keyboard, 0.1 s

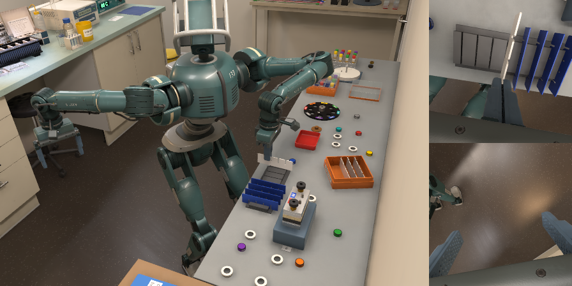R -534 723 1053, 0 100 0, -82 0 -57, 110. L 146 792 1107, -1 100 0, -46 0 -89, 1. Base. Camera 915, -3 55 84, 100 5 0

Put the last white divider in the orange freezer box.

L> d14 r2 w3 e4 x1
